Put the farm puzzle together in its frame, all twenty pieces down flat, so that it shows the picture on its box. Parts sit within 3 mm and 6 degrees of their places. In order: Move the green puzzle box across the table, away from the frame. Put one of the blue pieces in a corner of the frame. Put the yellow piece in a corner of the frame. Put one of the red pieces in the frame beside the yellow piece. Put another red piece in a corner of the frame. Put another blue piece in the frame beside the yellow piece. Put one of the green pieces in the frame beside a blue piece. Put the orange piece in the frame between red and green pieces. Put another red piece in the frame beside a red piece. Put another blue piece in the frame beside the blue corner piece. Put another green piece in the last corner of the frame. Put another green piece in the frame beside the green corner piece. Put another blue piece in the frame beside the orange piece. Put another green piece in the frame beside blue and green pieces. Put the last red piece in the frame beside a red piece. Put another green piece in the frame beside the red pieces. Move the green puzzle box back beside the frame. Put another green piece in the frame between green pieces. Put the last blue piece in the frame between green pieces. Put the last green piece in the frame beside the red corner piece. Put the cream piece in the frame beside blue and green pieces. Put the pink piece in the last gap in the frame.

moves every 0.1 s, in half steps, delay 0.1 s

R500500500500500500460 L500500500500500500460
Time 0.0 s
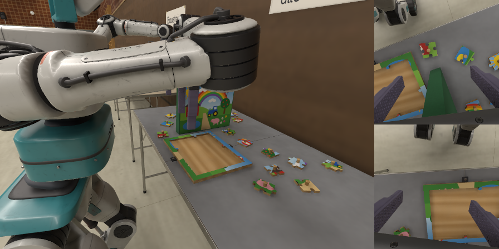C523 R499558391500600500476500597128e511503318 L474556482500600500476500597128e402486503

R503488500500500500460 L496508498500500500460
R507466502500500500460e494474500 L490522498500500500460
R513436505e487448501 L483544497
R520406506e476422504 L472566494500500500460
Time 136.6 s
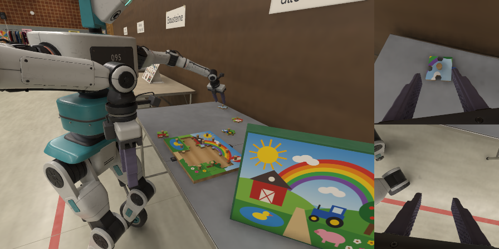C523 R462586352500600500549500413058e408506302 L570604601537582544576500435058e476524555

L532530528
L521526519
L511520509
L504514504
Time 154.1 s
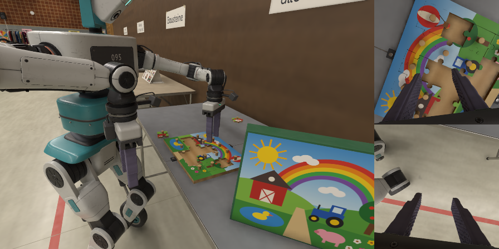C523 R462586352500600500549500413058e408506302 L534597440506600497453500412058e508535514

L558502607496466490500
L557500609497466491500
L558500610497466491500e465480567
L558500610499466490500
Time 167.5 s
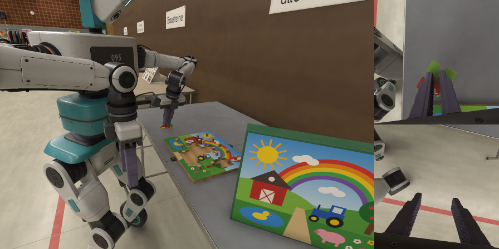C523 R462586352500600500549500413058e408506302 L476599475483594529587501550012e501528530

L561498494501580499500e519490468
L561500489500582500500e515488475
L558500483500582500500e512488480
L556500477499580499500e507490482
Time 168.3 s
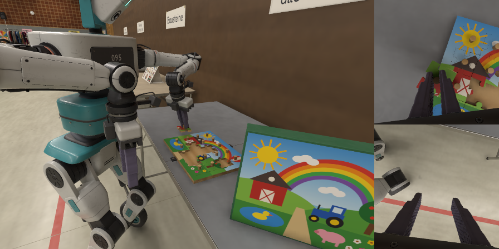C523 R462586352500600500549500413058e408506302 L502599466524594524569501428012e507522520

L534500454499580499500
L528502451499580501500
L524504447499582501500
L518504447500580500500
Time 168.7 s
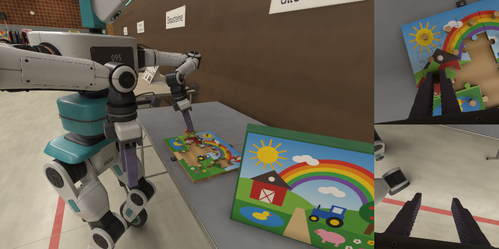C523 R462586352500600500549500413058e408506302 L509599454533594505513500401012e506521522

L511506451500574500500e496488510
L505510456499564501500
L505510465497552500500
L502512473499540499500
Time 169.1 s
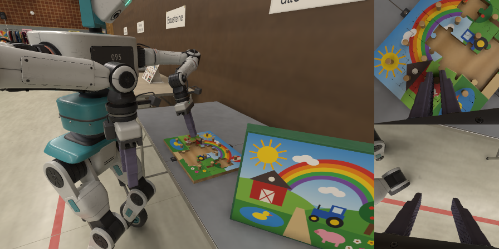C523 R462586352500600500549500413058e408506302 L511601445532594488464500407012e505519524

L500510483500526500500
L499508490500516500500
L499514496500508500500
L500522500
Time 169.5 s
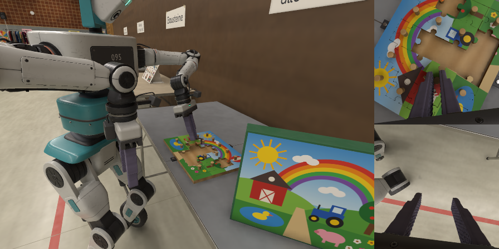C523 R462586352500600500549500413058e408506302 L511604442530594484451500413012e505520524

L500518500
L500510500
L500504500
L500502500
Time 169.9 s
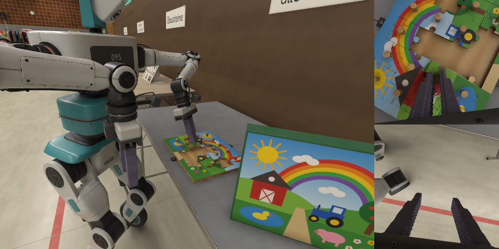C523 R462586352500600500549500413058e408506302 L511606442530594484451500413012e506522524

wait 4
L500502500
L500506500
L500508500
L500510500
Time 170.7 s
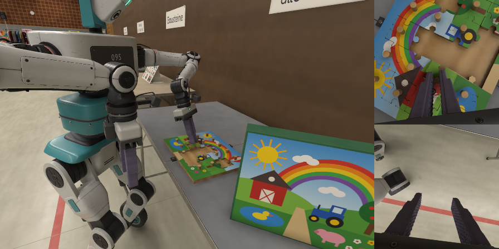C523 R462586352500600500549500413058e408506302 L511607442530594484451500413012e506522523

L500510500
L500510500
L500510500
hold
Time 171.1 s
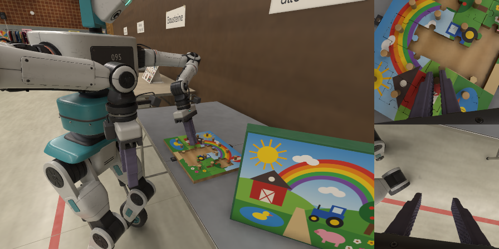C523 R462586352500600500549500413058e408506302 L511610442530594484451500413012e506523523

L500500500500500500518
hold
hold
hold
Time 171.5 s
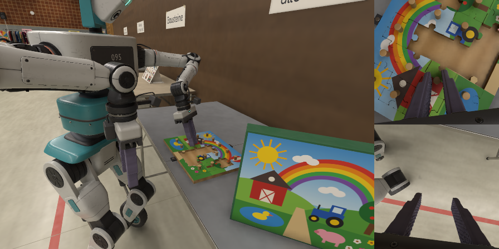C523 R462586352500600500549500413058e408506302 L511610442530594484451500413030e506523523

hold
hold
L500474500
L500450503500500500528
L498454513500500503500
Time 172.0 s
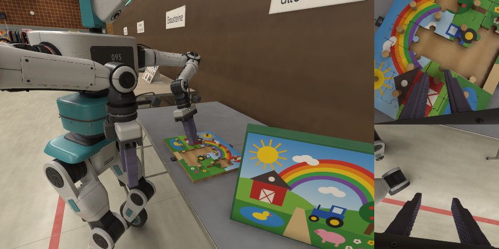C523 R462586352500600500549500413058e408506302 L511604442530594484451500413030e505521524

L498470527503500506500
L499482545505500509500
L497484564507500513500
L495478579508500514500
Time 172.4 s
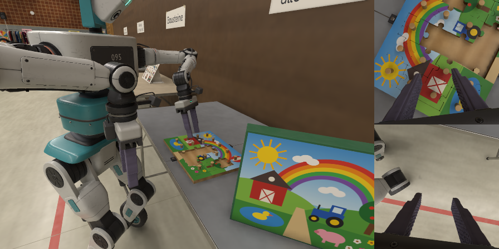C523 R462586352500600500549500413058e408506302 L510599452523596487451500413058e499517534

L495472590510500516500
L495468596511500517500
L494468595512500519500
L495470588511500517500
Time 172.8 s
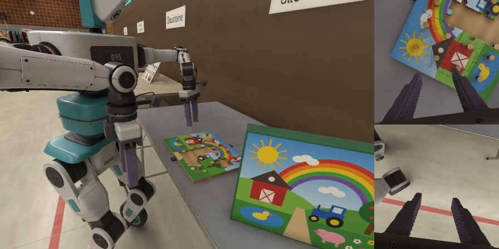C523 R462586352500600500549500413058e408506302 L509592473511599493451500413058e484516550

L497472578510500516500
L497478564508500511500
L498484547507500507500
L499488531506498506500
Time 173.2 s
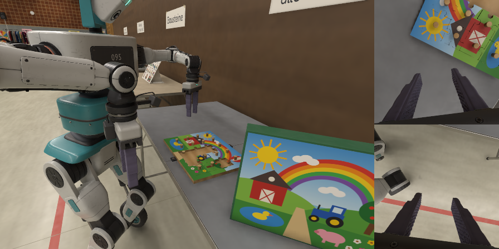C523 R462586352500600500549500413058e408506302 L508587487502600498451499413058e475517556

L500494520504498504500
L501498510
hold
L500500500
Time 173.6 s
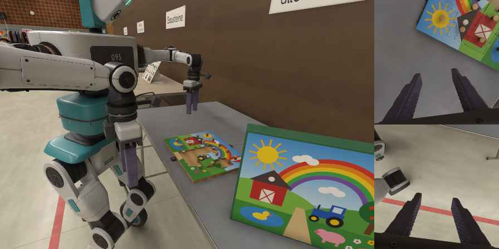C523 R462586352500600500549500413058e408506302 L508586489500600500451500413058e474517557

hold
B500500501
B501500506
B502500515
B503500527
R501500501 L499500501 B504500537
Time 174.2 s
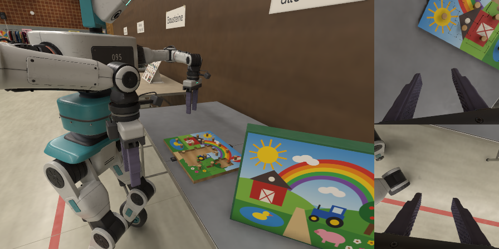C523 R466586354500600500552500415058e415506302 L507586493500600500454500411058e469517559

B505500547
B505500555
L500500503 B506501562
B507501568
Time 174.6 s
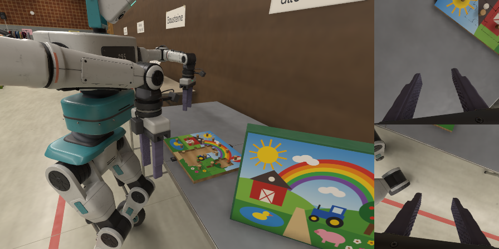C523 R480586364500600500565500424058e439506306 L499586508500600500468500405058e449517568

R501500501 B508500573
B508500575
B508501576
B508501575
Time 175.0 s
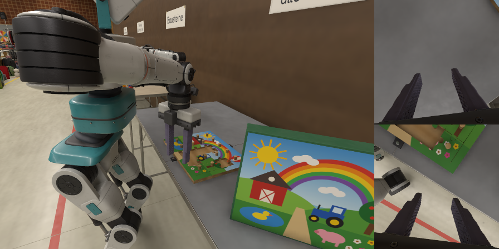C523 R498586383500600500580500441058e473506317 L484586527500600500491500400058e421517575

B508501573
B507500569
B506500564
B506500558
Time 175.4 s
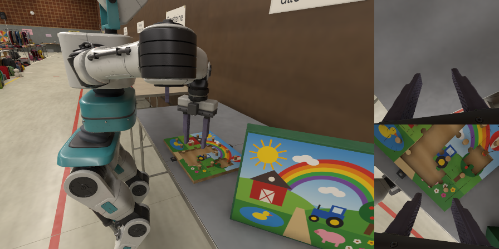C523 R511586405500600500592500460058e500506334 L465586542500600500513500401058e394517575

B505500550
B504500540
L501500499 B503500530
R499500499 B502500520
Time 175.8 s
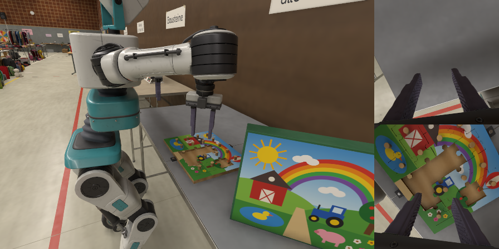C523 R517586420500600500596500474058e515506347 L451586549500600500527500404058e378517572

R500500497 B501500509
L501500499
hold
hold
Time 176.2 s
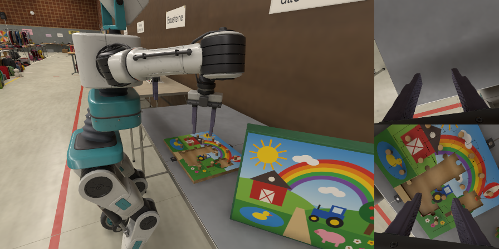C523 R517586423500600500597500476058e516506348 L449586550500600500530500405058e377517572

hold
R507492490500506500500
R519480479500512500500
R530466465500520500500
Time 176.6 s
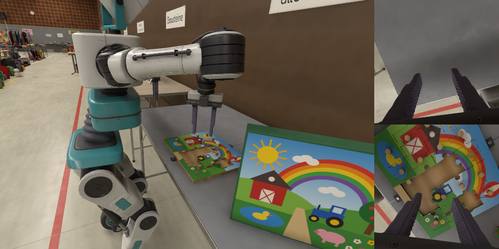C523 R519585421500600500596500473058e514506346 L449586550500600500530500405058e377517572

R542456451500530500500
R554444440500538500500
R559436432499542501500
R561434428499542501500
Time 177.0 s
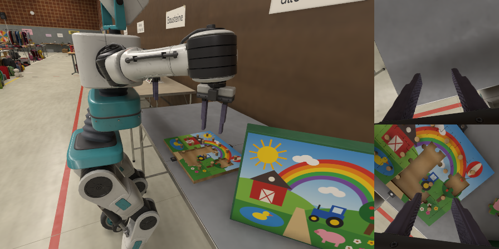C523 R529574410500600501587500450058e507506336 L449586550500600500530500405058e377517572

R560434426499544499500
R558432425499544499500
R558432425497544500500e483486488
R557434423497544500500
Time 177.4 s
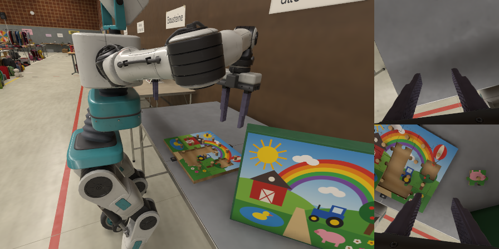C523 R542559393500600501565501424058e501505331 L449586550500600500530500405058e377517572

R555432422497544500500
R553434419497544500500
R553434419499544499530
R551434418499546499500
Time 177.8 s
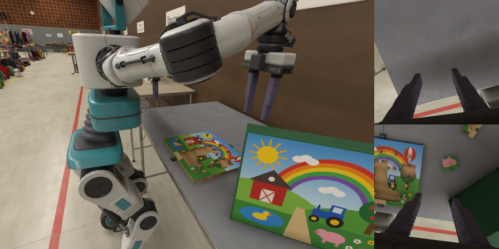C523 R554544376499600501536501407058e500503330 L449586550500600500530500405058e377517572

R550438413496546498500e508472514
R550452408496548498500e503460514
R550466405497550500500e507464519
R547482408497546500500e509476521
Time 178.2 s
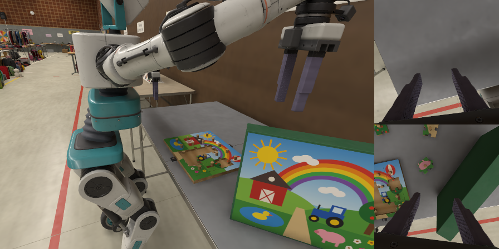C523 R565532356500600502500502400085e501496334 L449586550500600500530500405058e377517572

R540500417496542498500
R533512433496534498500
R525518451496524498500
R518518469496516498500
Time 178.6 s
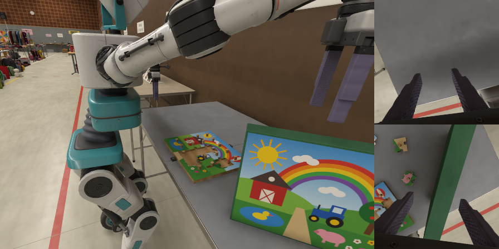C523 R573532339499600502471501404088e504494337 L449586550500600500530500405058e377517572

R510514485
R504508493499504499500
R502502496499502499500
hold
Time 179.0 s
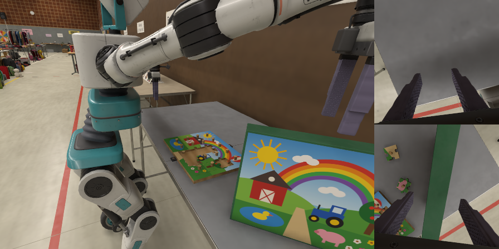C523 R574535336500600500465500406088e505495337 L449586550500600500530500405058e377517572

hold
R501516501
R501536501
R500552500
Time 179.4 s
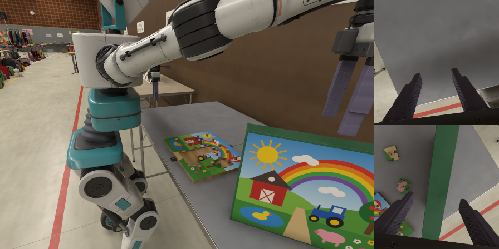C523 R575537336500600500466500406088e504497336 L449586550500600500530500405058e377517572

R499560499
R500562500
R500560500
R500546500
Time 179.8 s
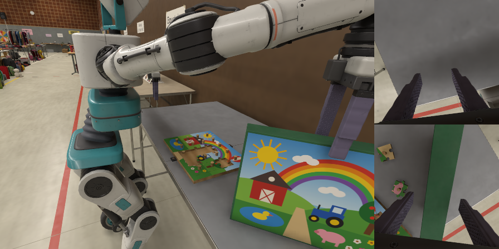C523 R575550336500600500466500406088e502503332 L449586550500600500530500405058e377517572

R500528500
R500512500
R500504500
hold
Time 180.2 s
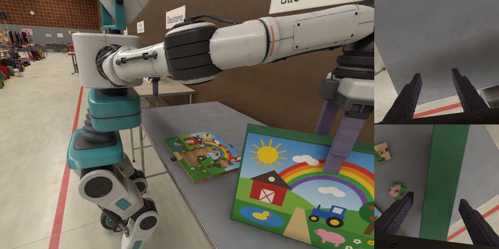C523 R575556336500600500466500406088e501504331 L449586550500600500530500405058e377517572

R500500500500500500460
R500498500500500500460
R500498500500500500460
R500500500
R500500500500500500466
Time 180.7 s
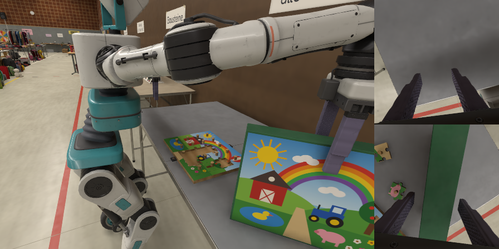C523 R575556336500600500466500406063e501504331 L449586550500600500530500405058e377517572

hold
hold
hold
hold
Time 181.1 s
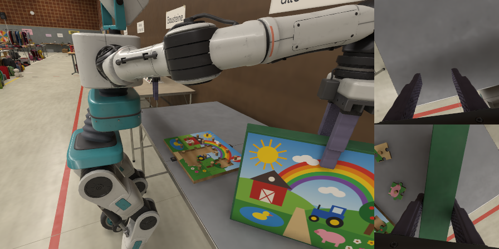C523 R575556336500600500466500406045e501504331 L449586550500600500530500405058e377517572

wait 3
R500490500
R500478500
R500460500
R500450503
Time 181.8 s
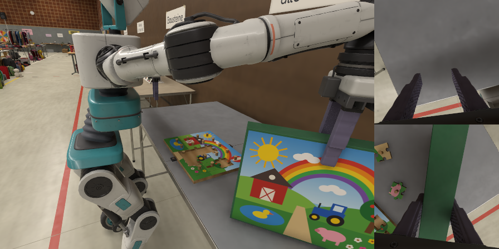C523 R575553336500600500466500406045e502503332 L449586550500600500530500405058e377517572

R497452514500498500500
R492460527500496500500
R488472545500494500500
R482482565500492500500e494494497
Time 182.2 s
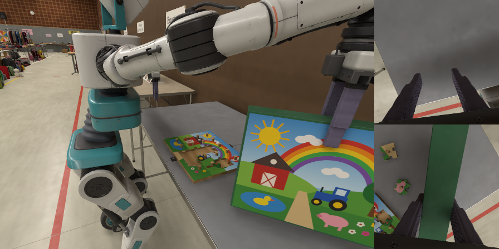C523 R573543340500600500468500405045e503500333 L449586550500600500530500405058e377517572

R477492580500488500500e493494496
R473498590500486500500e500496500
R471500594501486501500e506496506
R472498596501486501500e507492510
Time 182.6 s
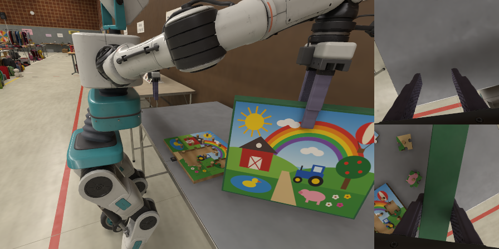C523 R568542358500600499476499403045e502499333 L449586550500600500530500405058e377517572

R472498596501486501500e512490516
R472500596501488501500e512486519
R474500597503486500500
R474498597501486499500
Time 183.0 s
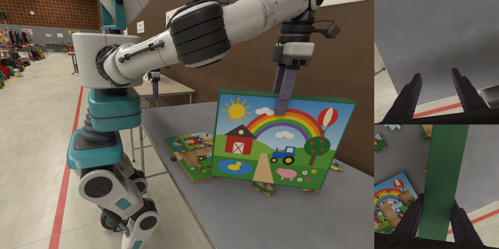C523 R562542380500600499486499401045e505496337 L449586550500600500530500405058e377517572

R472498596500486500500
R472498596501486501500
R472498596501488501500
R472498593500488500500e523476547
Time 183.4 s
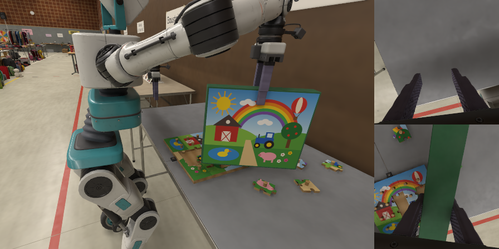C523 R556542401500600500497500400045e510492346 L449586550500600500530500405058e377517572

R471498594500486500500e521476551
R472498596501486499500e520478556
R474498594501486499500e520478561
R474498594501486501500
